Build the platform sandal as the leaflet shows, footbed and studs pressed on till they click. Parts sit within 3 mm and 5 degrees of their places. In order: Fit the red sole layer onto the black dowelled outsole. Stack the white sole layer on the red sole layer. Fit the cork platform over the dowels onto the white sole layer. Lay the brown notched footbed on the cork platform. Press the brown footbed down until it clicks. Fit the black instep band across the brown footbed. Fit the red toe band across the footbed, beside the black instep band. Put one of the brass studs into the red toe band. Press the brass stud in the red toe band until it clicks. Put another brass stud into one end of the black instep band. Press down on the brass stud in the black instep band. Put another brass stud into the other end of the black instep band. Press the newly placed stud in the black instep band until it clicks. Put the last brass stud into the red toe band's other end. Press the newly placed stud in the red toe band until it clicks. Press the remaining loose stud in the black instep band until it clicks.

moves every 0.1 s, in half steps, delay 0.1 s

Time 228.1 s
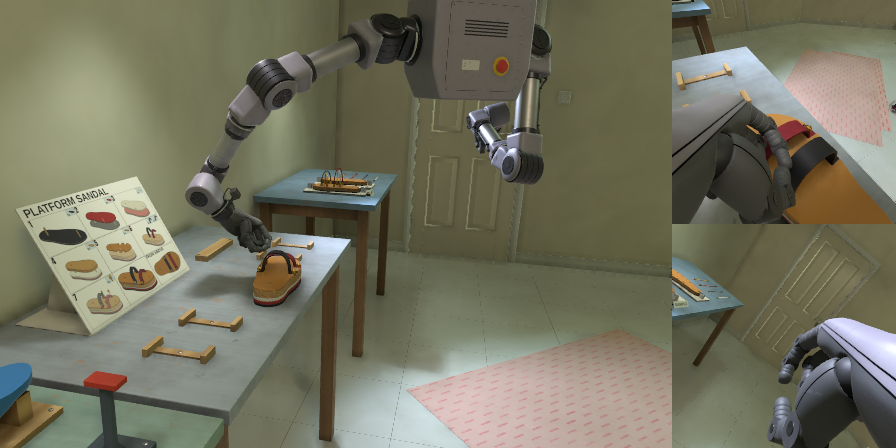C515 R635553724504591541511459591005t516532608i522561609m505544574r489540566l473538559e632551608 L454608574547582466457487410000t515460608i521450609m505456568r488459560l473462554e462500560

L491512495499464502500
L494510495499472502500
L495506496500480500500
hold
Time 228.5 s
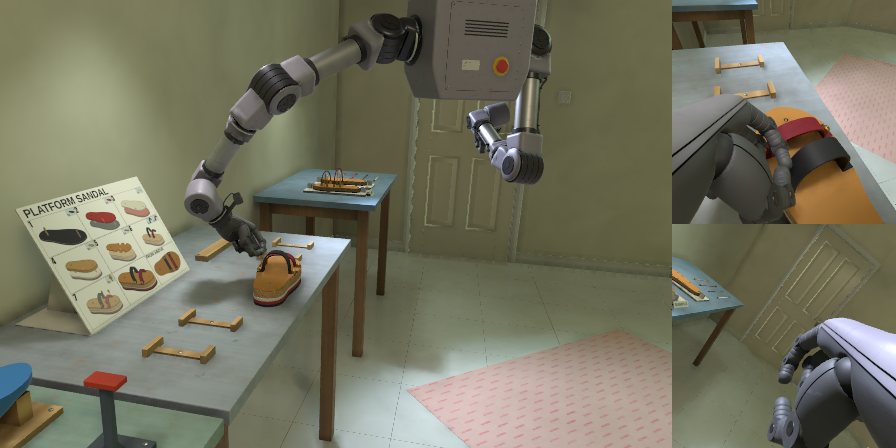C515 R635553724504591541511459591005t516532608i522561609m505544574r489540566l473538559e632551608 L452610573553582477479486403000t515460608i521450609m505456568r488459560l473462554e464503559

L500502500t501497500i500502499
hold
hold
L501514498499500502500t501498499
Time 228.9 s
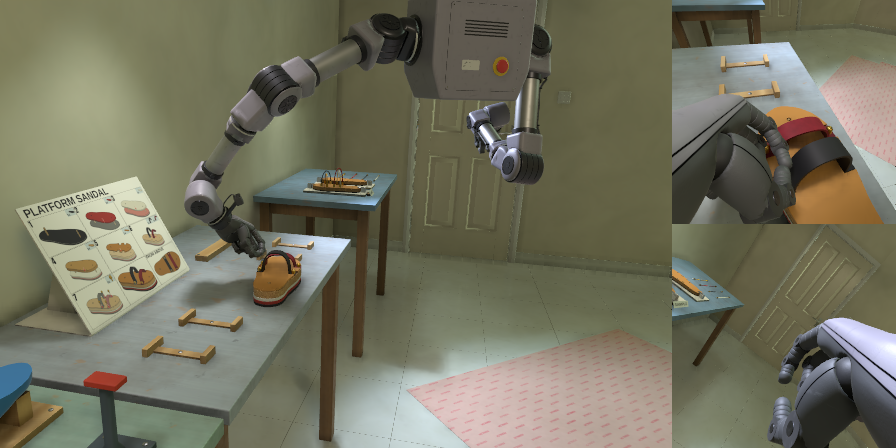C515 R635553724504591541511459591005t516532608i522561609m505544574r489540566l473538559e632551608 L452611573554582479482487403000t515459608i521449610m505456568r488459560l473462554e464504559

L503530497
L504536498
L503532500
L500524500
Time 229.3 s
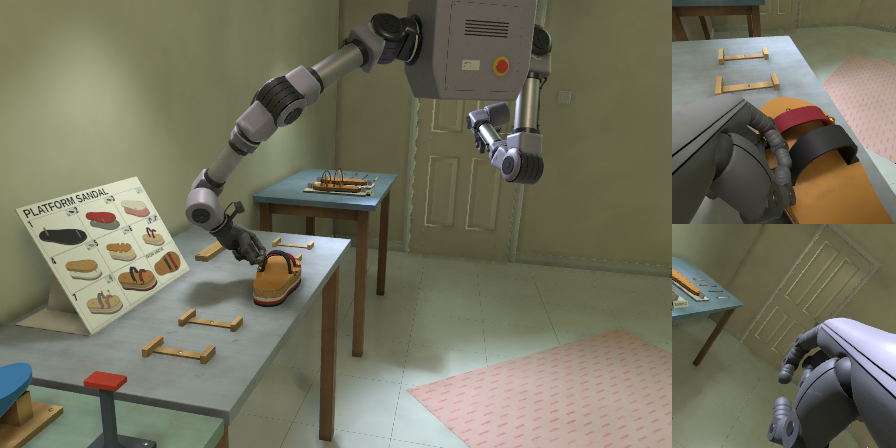C515 R635553724504591541511459591005t516532608i522561609m505544574r489540566l473538559e632551608 L453616573553582478482486403000t515459608i521450609m505456568r488459560l473462554e467510560

L503520500
L506520499t500499499i500501499
L507524501t502487493i499511492l500500501
L509530502t504477485i499520484m500500499l500499500
